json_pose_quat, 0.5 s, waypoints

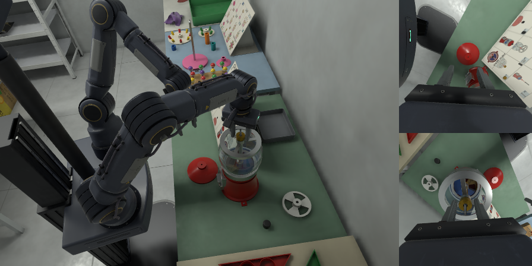R 529 -86 340, 0 0 -100, -75 66 0, 41. L 369 66 282, 0 0 -100, 94 34 0, 56. Base. Camera 299 -638 1050, 11 65 -75, 96 -27 -10
{"right": {"position": [0.529, -0.086, 0.340], "rotation": [0.001, -0.411, 0.911, 0.000], "gripper": 0.041}, "left": {"position": [0.369, 0.066, 0.282], "rotation": [0.001, 0.576, 0.817, -0.001], "gripper": 0.056}, "base": [0.000, 0.000, 0.000]}

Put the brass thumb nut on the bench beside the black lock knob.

{"right": {"rotation": [0.000, 0.096, 0.995, -0.001]}, "base": [0.000, 0.000, 0.001]}
